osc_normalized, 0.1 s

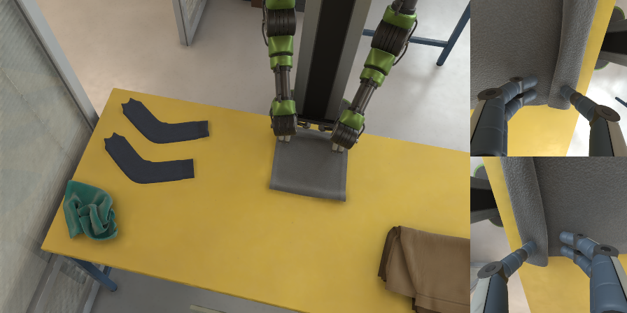R 410 -100 831, -14 0 -99, 99 0 -14, 33, tips 0 -26 145, 12 24 147, -12 25 146. L 411 99 831, -13 1 -99, -99 0 13, 33, tips 0 26 145, 12 -25 146, -12 -25 146. Base. Camera 1325 -36 2328, -45 -14 -88, -23 97 -3

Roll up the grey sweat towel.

[0.022, -0.007, 0.000, -0.002, -0.018, 0.000, 0.47, 0.000, 0.000, 0.000, 0.000, 0.000, 0.000, 0.000, 0.000, 0.000, 0.018, 0.001, 0.000, 0.000, -0.017, -0.002, 0.47, 0.000, 0.000, 0.000, 0.000, 0.000, 0.000, 0.000, 0.000, 0.000, 0.000, 0.000, 0.000]
